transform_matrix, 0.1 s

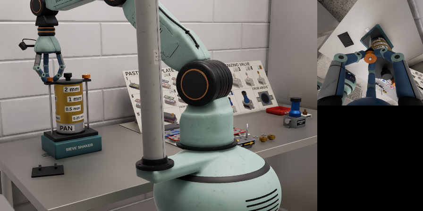R 577 208 284, -1 0 -100, 33 -95 0, 23, tips 0 -20 145, 19 7 145, -12 13 144. Base. Camera -766 707 460, 79 -58 -20, -59 -81 0
matrix: 0.946 0.325 -0.010 0.577 0.325 -0.946 -0.001 0.208 -0.009 -0.002 -1.000 0.284; gripper: 0.023; thumb: 0.000 -0.020 0.145; index: 0.019 0.007 0.145; middle: -0.012 0.013 0.144
base: 0.000 0.000 0.000

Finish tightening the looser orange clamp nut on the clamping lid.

matrix: 0.947 0.321 -0.007 0.578 0.321 -0.947 -0.002 0.208 -0.007 -0.001 -1.000 0.289; thumb: 0.000 -0.022 0.145; index: 0.021 0.007 0.145; middle: -0.014 0.014 0.145
